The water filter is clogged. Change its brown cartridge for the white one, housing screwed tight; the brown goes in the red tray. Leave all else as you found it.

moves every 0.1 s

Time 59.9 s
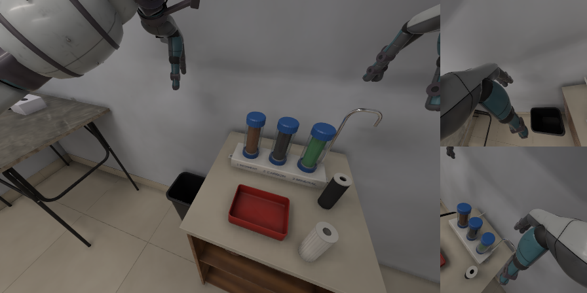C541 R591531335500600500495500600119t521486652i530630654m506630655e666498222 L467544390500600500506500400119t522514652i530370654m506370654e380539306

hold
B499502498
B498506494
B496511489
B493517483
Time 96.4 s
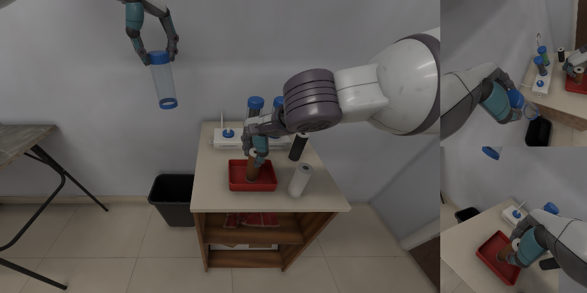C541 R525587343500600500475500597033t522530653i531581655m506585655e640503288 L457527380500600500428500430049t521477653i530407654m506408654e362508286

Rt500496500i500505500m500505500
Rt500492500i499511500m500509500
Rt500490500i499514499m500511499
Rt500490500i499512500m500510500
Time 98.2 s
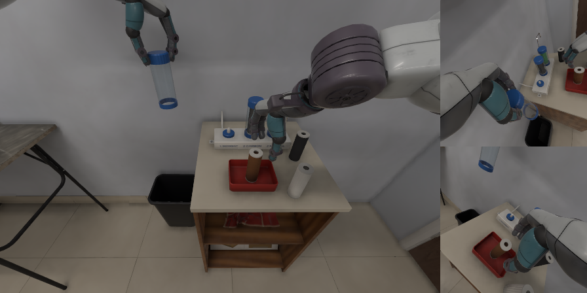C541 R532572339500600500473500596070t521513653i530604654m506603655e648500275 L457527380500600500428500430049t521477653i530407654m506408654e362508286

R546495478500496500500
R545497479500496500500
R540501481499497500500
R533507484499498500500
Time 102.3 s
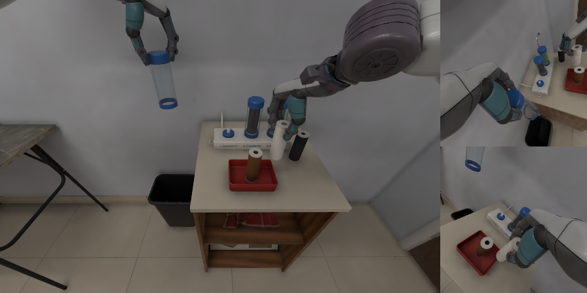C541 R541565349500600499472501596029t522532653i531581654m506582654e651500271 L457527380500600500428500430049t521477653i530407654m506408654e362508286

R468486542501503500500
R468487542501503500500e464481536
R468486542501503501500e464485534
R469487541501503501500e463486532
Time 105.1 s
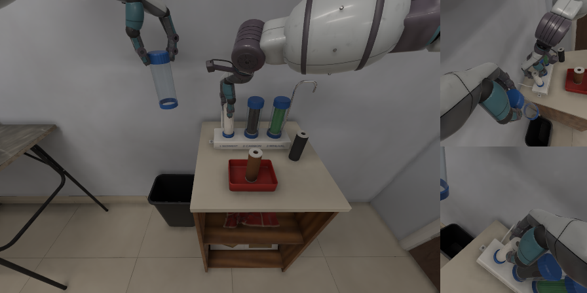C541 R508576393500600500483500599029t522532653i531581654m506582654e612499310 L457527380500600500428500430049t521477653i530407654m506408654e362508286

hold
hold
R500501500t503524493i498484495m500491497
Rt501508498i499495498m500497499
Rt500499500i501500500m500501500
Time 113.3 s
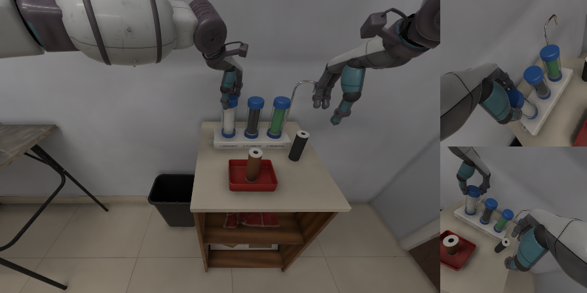C541 R569551349500600500501500600059t521518653i530597654m506597655e663510253 L509566392499600500448500415049t522477653i530407654m505408654e397504311

L500503501499539499500
L500503501499538499500e496529505
L500503501499538499500e502527507
L501502501500538499500
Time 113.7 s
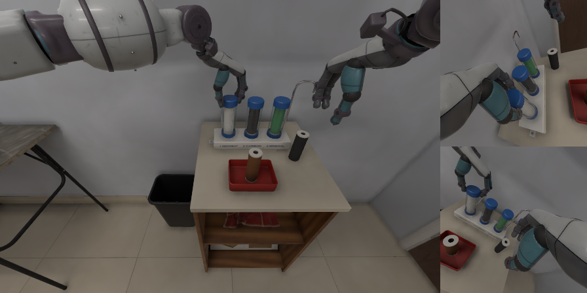C541 R569551349500600500501500600059t521518653i530597654m506597655e663510253 L509566392499600500415500447049t523477653i530407654m505408654e395515312

L501502501500539500500e518530514
L501502501499542500500
L501503501499545500500e536522517
L501503501500549500500
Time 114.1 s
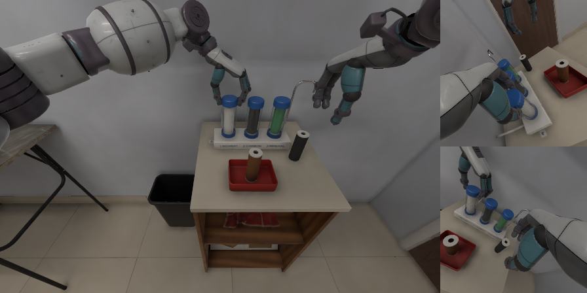C541 R569551348500600500501500600059t521518653i530597654m506597655e663510253 L509565392500600500400500509049t523477653i530407654m505408654e404526318

L501502501500553501500
L501503501500556501500e572504519
L501503501499555501500
L502502500499539501500
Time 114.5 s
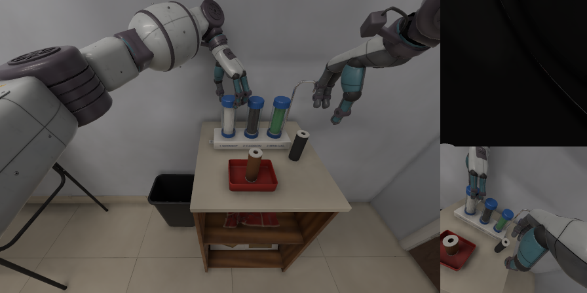C541 R569551348500600500501500600059t521518653i530597654m506597655e662510253 L508566392501600500433501574049t523477653i530407654m505409654e429528325

hold
L501502500500504501500
hold
Lt501471494i499520496m501508498
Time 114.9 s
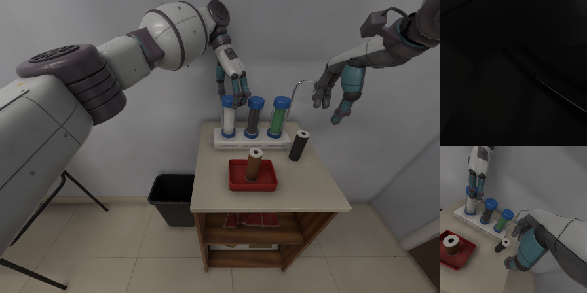C541 R569551348500600500501500600059t521518653i530597654m506597655e663510253 L509565392500600500438500579049t523477653i530407654m505409654e437528326

Lt500488498i500508499m500504499
Lt501500500i500499500m500499500
Lt500501500
Li500499500m500499500
Li500499500m500499500
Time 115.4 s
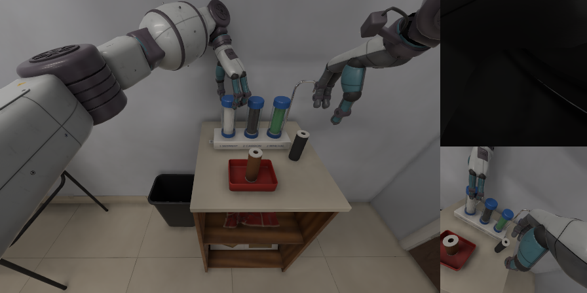C541 R569551348500600500501500600059t521518653i530597654m506597655e662510253 L509566392500600500439500579053t523480653i530405654m505407654e437528326

Lt500501500i500498500m500497500
Lt500506500i500494500m500494500
Lt499508500i499493500m501493500
Lt498505500i499495500
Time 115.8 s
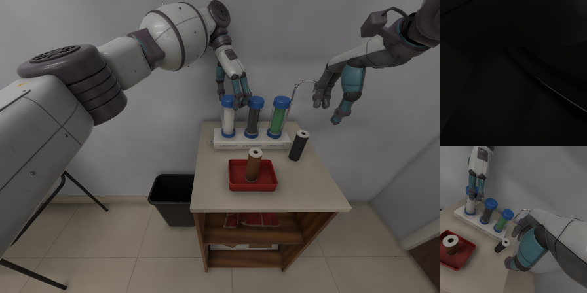C541 R569551348500600500501500600059t521518653i530597654m506597655e662510253 L509566392500600500439500579063t523484653i530400655m505402654e437528326

Lt499501500i500499500
L500494500500494500500i500501500e491494498
L500488500500486500500
L499488500501470500500t500499500i500501500
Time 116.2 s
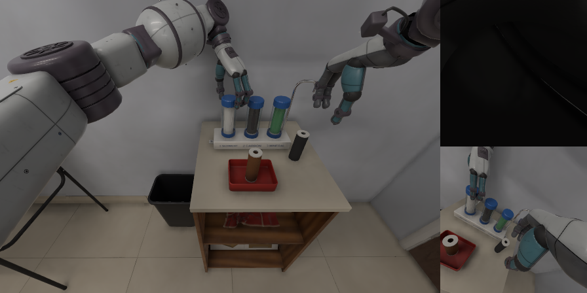C541 R569551348500600500501500600059t521518653i530597654m506597655e662510253 L509564392500600500432500573066t522486653i530399654m506399654e433526325

L499494500501454500500e436500488
L498498500500446499500e428498483
L498498500500445498500e433488479
L500499499501449498500e444480478
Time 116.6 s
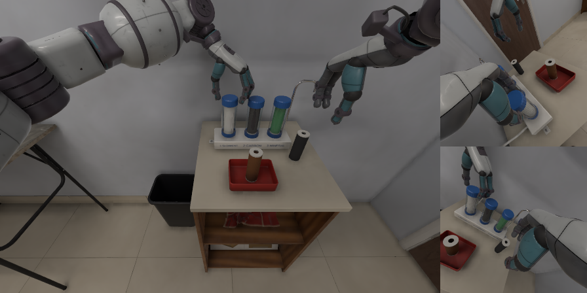C541 R569551348500600500501500600059t521518653i530597654m506597655e663510253 L509563392498600499401498514065t522485653i530399655m506399654e410524320

L501498499501454498500e457473479
L501500499501458498500
L500500500501460498500e477467482
L500500500501461498500
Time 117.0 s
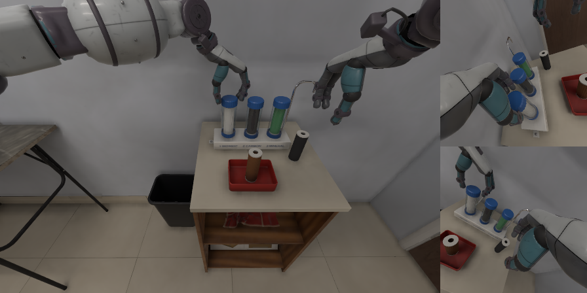C541 R569551348499600500501500600059t521518653i530597654m506597655e662510253 L509563393499600499411498454065t522485653i530399655m506399654e397512312

L500498499501462499500e495458485
L500498499501463500500
L500499500501463500500
L501500500501462500500e512485500
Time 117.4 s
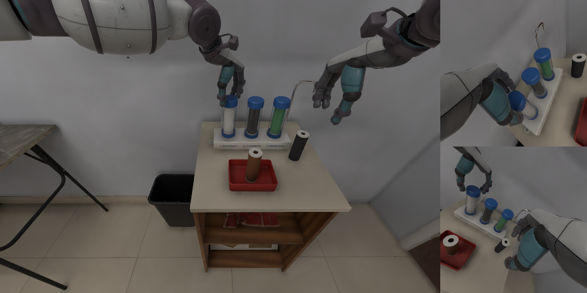C541 R569551349500600500501500600059t521518653i530597654m506597655e662510253 L509563392500600499446499416065t522485653i530399655m506399654e398497308

L500500501501459501500e513508509
L500500501501454501500e520519516
L500501501501450501500
L502499500501446501500
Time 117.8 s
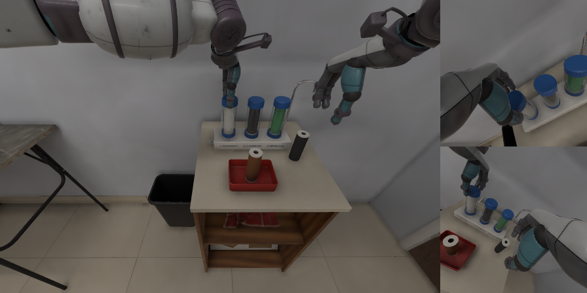C541 R569551348500600500501500600059t521518653i530597654m506597655e663510253 L509563392501600499506499400065t522485653i530399655m506399654e406500313

L502498500500443502500
L502499500500442502500e563489513
L501501501500442503500e566490510
L500500501500442503500e565497509
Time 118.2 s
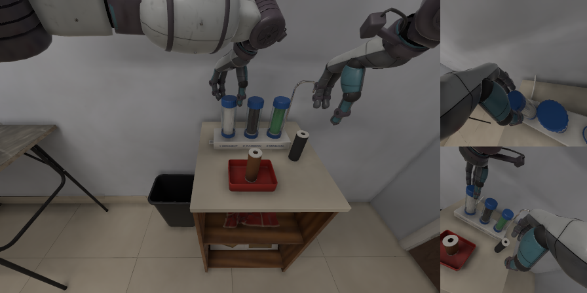C541 R569551349500600500501500600059t521518653i530597654m506597655e662510253 L509563393502600500576498435065t522485653i530399655m506399654e428497318

L501500500499442502500e565499506
L501499500499441502500e565500503
L501501500499447502500e557503501
R500500500500500500500 L501506500499461502500e541506500
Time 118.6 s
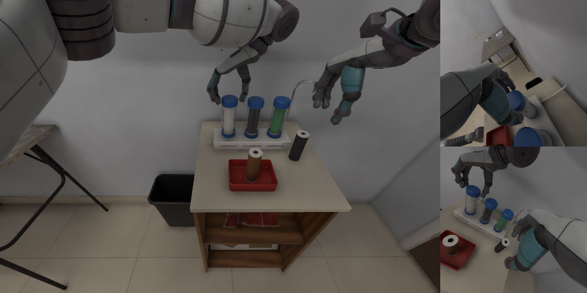C541 R569551348500600500501500600059t521518653i530597654m506597655e662510253 L509563392501600500600499509065t522485653i530399655m506399654e451497319

L500509500499477502500e527505500
L499506500500490501500e513501500
L500502500500497500500
hold
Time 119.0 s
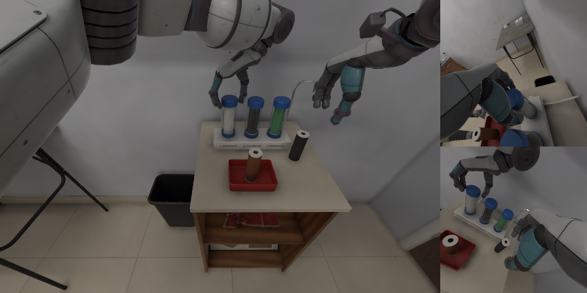C541 R569551348500600500501500600059t521518653i530597654m506597655e662510253 L509566393500600500595500530065t522485653i530399655m506399654e458498319

hold
L500500500t499497500i500503500m500502500
Lt499494500i500506500m500506500
Lt500491500i500509500m500509500
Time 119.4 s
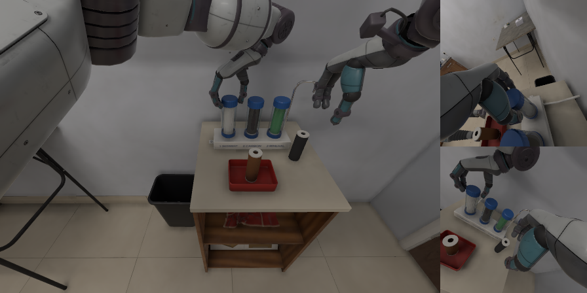C541 R569551348500600500501500600059t521518653i530597654m506597655e662510253 L509566392500600500595500530058t521481653i530403655m506403654e458498319

Lt500489500i500511500m500510500
Lt500497500i500503500m500499501
Lt501486497i500509498m500501499
Lt502473494i500517496m500505498
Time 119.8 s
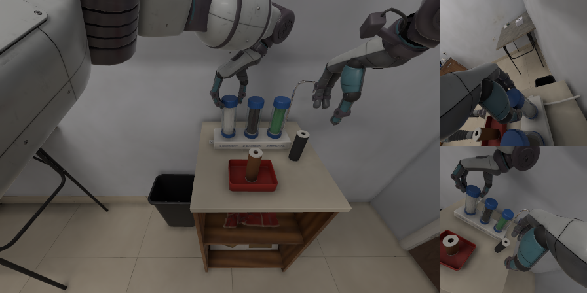C541 R569551349500600500501500600059t521518653i530597654m506597655e662510253 L509566392500600500595500530052t521478653i530405655m506406654e458498319

Lt503469492i499521495m500508497
L499500500500508500500t503467492i499525495m500511498e491501501
L499500500500528500500e475495500
L499500500500547500500
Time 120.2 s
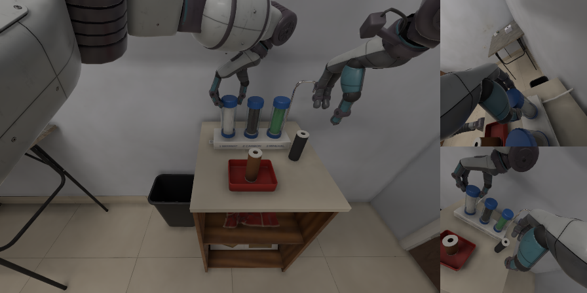C541 R569552349500600500501500600059t521518653i530597654m506597655e662510253 L509566392500600499600500505049t521476653i530406655m505408654e454498320

L500500500501555500500e454476491
L500500500501556499500
L500501500500556499500
L499501500500556499500e436504493
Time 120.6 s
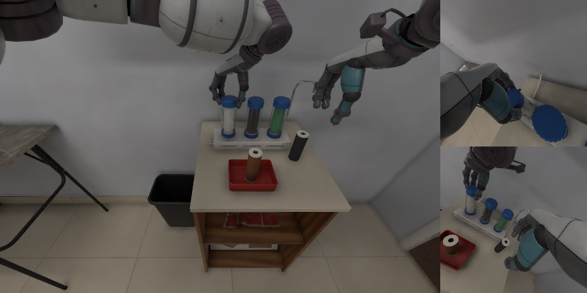C541 R569551349500600500501500600059t521518653i530597654m506597655e662510253 L509566393499600499574500433049t521477653i530406655m505408654e435491317

L499500500500556499500
L499501501500556498500
R500500500 L500501500500555498500e441516488
L500500500500553498500
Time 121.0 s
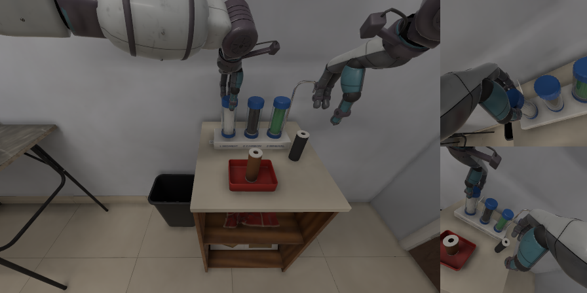C541 R569551348500600500501500600059t521518653i530597654m506597655e663510253 L509566392498600500505500400049t521477653i530406655m505408654e411496313

L500500501500548498500e457520490
L500500501500544497500
L500500501500541498500
L500500501499539498500e482529500
